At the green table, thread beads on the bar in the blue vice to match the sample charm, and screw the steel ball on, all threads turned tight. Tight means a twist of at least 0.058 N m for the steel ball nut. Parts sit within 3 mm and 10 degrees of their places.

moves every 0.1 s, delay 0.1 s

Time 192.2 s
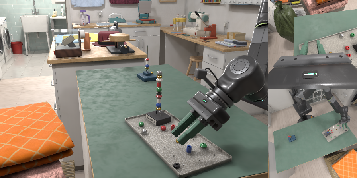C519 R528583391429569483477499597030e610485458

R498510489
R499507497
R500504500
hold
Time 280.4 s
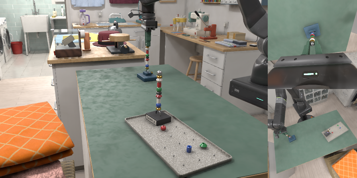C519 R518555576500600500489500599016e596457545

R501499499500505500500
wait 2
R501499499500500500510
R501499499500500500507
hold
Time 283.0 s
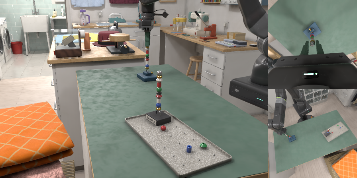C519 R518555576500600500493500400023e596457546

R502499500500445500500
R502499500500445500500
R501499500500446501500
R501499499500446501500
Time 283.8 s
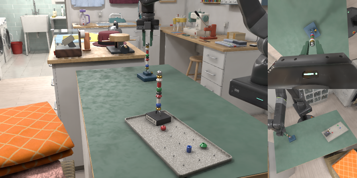C519 R518555576500600500600500503023e596457545

R502499500500445500500
R501499500500445500500
R501499500500445500500
R501499499500458500500
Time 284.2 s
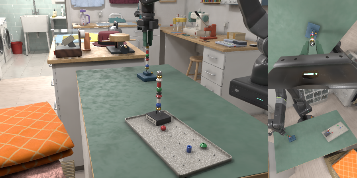C519 R518555576500600500564500577023e596457545

R501499499500480500500
hold
hold
R502499500500501501477
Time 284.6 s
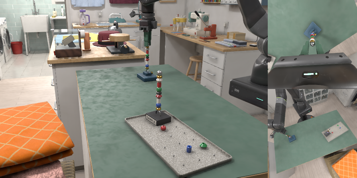C519 R518555576501600500540499592023e596457545

hold
hold
hold
hold
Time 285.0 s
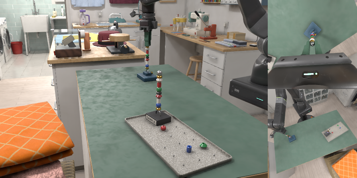C519 R518555576500600500541500591016e596457545

hold
R501499500500512500500
R501499500500534500500
R501499500500550500500
R501499500500554500500
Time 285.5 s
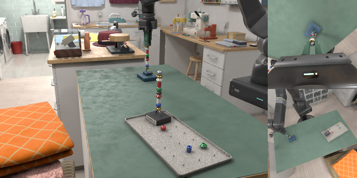C519 R518555576500600500554500584016e596457545

R501499500500555500500
R501499500500555500500
R501499500500555500500
R502499500500555500500
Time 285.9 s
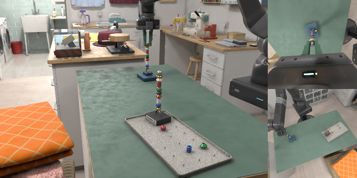C519 R518555576500600500600500507016e596457545

R502499500500555500500
R502499500501555500500
R502499500501555500500
R502499500500554500500
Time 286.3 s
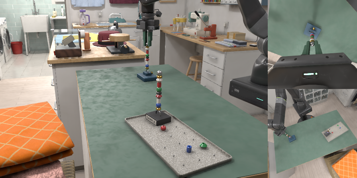C519 R518555576500600500572500431016e596457545

R502499500500554500500
R502499500500555500500
R502499499500555500500
R502499499500555500500
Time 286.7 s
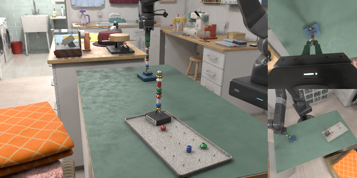C519 R518555576500600500497500400016e596457546

R502499499500555500500
R502499499500555500500
R502499499500555500500
R502499499500555500500
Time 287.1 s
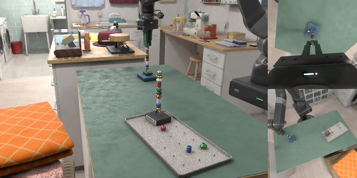C519 R518555577500600500424500435016e596457546

R502499499500554500500
R502499499500554500500
R502499499500555500500
R501499499500555500500
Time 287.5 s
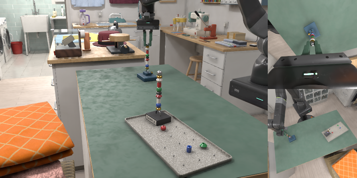C519 R518555577500600500400500502016e596457546

R501499499500555500500
R501499499500555500500
R501499499500555500500
R501499499500555500500
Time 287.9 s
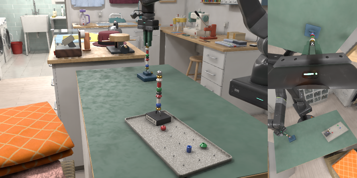C519 R518555577500600500443500582016e596457546

R501499499500542500500
R501499499500520500500
hold
hold
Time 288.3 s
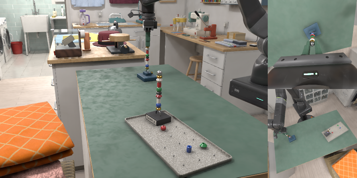C519 R518555576500600500498500600016e596457545

R501499499500500500510
R501499499500500500508
hold
hold
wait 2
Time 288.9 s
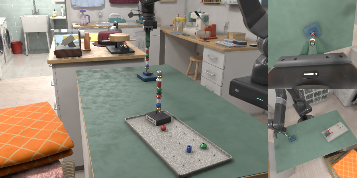C519 R518555576500600500500500600024e596457545

R502499500500496501500
R501499500500478501500
R501499500500459500500
R501499500500450500500
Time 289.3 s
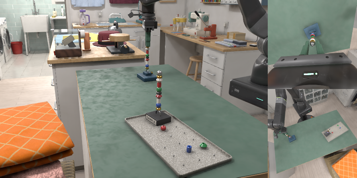C519 R518555576500600500493500600024e596457545

R502499500500448500500
R502499500500448500500
R501499499500449500500
R501499499500449500500
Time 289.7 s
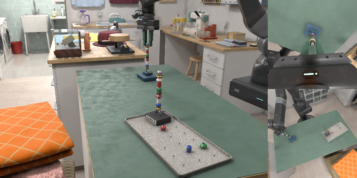C519 R518555576500600500420500560024e596457546

R501499499500448500500
R501499500500448500500
R501499500500448500500
R502499500500448500500
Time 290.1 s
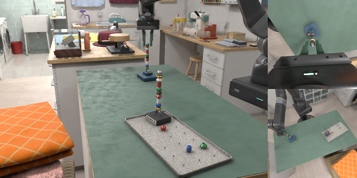C519 R518555576500600500400500496024e596457545

R502499499500448500500
R501499499500449500500
R501499500500449500500
R501499500500448500500
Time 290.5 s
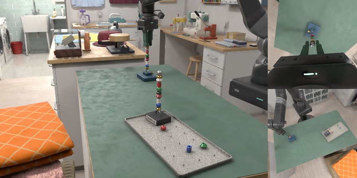C519 R518555576500600500440500420024e596457545

R502499500500448500500
R502499499500448500500
R501499499500448500500
R501499499500449500500
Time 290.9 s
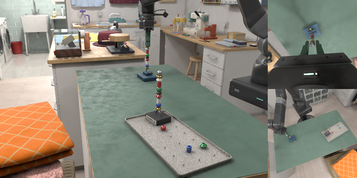C519 R518555576500600500515500401024e596457545

R501499500500449500500
R501499500500448500500
R501499500500452500500
R502499499500470501500
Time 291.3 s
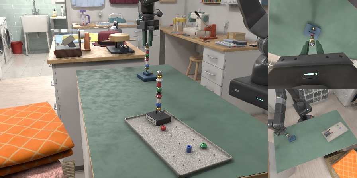C519 R518555576501600500581500441024e596457545

hold
R501499500500499500500
R501499500500500500476
hold
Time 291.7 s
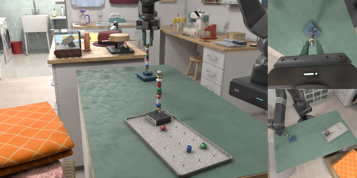C519 R518555576500600500594500465024e596457545

hold
hold
R502499499500504500500
R502499499500522500500
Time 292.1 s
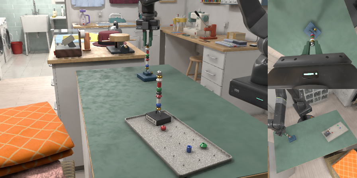C519 R518555576500600500594500465016e596457545

R502499499500542500500
R502499499500551500500
R502499499500552500500
R502499499500552500500
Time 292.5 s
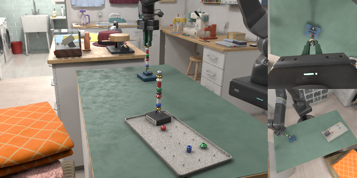C519 R518555576500600500563500422016e596457545

R502499499500553500500
R502499499500553500500
R502499499500552500500
R502499499500552500500
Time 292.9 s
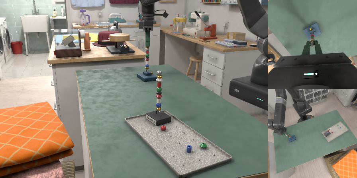C519 R518555576500600500489500401016e596457545

R502499499500553500500
R502499499500553500500
R502499499500553500500
R502499499500553500500
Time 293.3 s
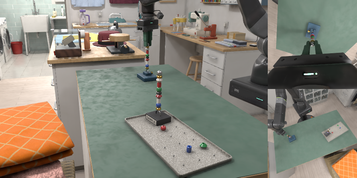C519 R518555576500600500428500430016e596457545

R501499499500553500500
R501498500500553501500
R501499500500553501500
R502499500500552500500
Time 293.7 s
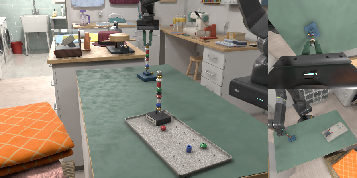C519 R518555576500600500401500513017e596457545

R502499499500552500500
R502499499500553500500
R502499499500552500500
R502499499500545500500
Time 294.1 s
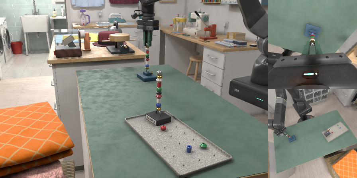C519 R518555576500600500440500580017e596457545

R501499499500536500500
R501499499500526500500
R501499499500516500500
R502499499500509501500
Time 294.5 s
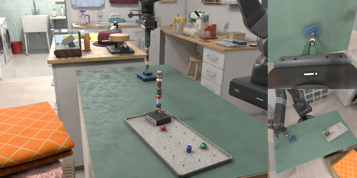C519 R518555576500600500491500600017e596457545

R502499499500505501500
R502499499500502500500
hold
hold
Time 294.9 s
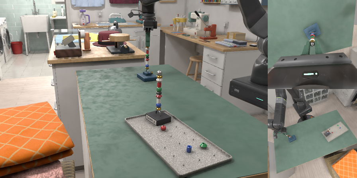C519 R518555576500600500500500600017e596457545

R502499499500500500533
hold
hold
hold
hold
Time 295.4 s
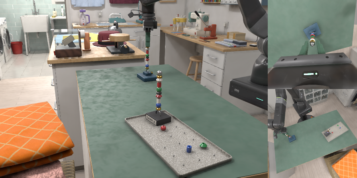C519 R518555576500600500500500600040e596457545

hold
R501496500
R501492500
R502485500
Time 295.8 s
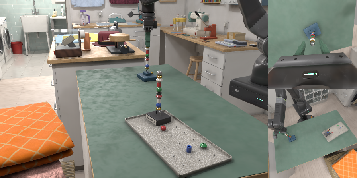C519 R518554576500600500500500600050e596457545

R503476499
R508470497
R516467495
R522468493
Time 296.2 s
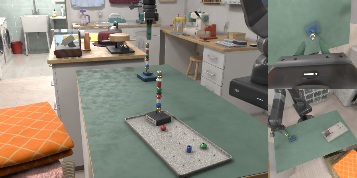C519 R520543576500600500500500600050e600454545

R524473493
R520481494
R513488495
R508494497
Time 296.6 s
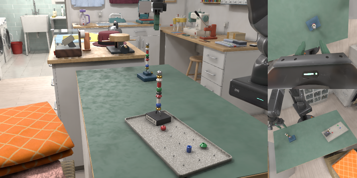C519 R529533573500600500500500600050e611448542

R504497499
hold
R501499499
hold
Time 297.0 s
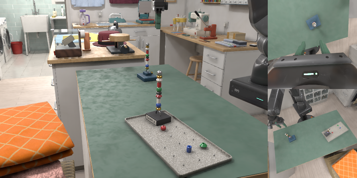C519 R530532573500600500500500600050e613447542

hold
hold
hold
hold
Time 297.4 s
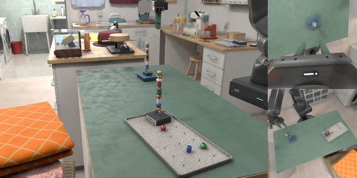C519 R530532573500600500500500600050e613447542

hold
hold
hold
hold
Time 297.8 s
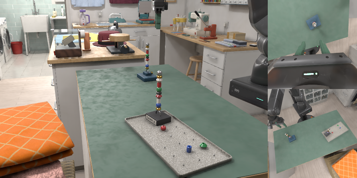C519 R530532573500600500500500600050e613447542

done
